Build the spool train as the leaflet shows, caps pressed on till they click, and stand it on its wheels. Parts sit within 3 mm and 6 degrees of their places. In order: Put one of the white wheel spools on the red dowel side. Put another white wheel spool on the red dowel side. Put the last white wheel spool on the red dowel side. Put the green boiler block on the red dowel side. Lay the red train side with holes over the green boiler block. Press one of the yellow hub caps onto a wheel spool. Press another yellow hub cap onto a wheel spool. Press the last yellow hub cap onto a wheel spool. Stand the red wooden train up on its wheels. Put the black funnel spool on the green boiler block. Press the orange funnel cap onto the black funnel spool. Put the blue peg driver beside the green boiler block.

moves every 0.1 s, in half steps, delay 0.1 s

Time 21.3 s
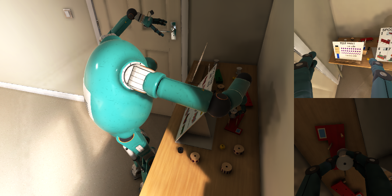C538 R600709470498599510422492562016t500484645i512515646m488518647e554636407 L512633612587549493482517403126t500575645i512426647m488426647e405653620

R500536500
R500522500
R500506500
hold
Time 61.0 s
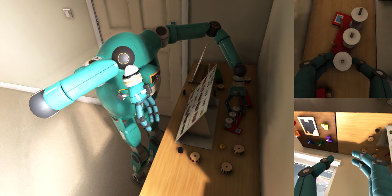C538 R491624379528590467529525592044t500469646i512530647m488530647e406599383 L608717483492591460405506530043t500531646i512470647m488470647e585624563

L510428513505498494500t500511500m500489500e495446516
L518424527512496486500
L530438550518492471500
L538464569523488457500
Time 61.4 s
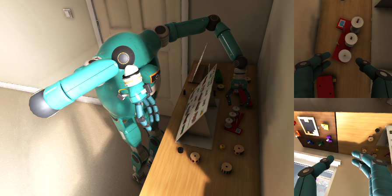C538 R491624379529590467529525592044t500469646i512530647m488530647e406599383 L610703486498593463405510529064t500541646i512460647m488460647e583614567

L542478579520484447500
L542486581517484447500
L540492585513486458500
L539496591510488470500
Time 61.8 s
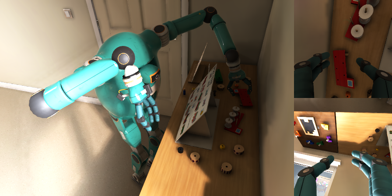C538 R491624379528590467529525592044t500469646i512530647m488530647e406599383 L619698503534592479411539523066t500542646i512459647m488459646e580606576

L533502596509490486500
L523504600511490494500
L511506600509490498500
L498510600507492500500
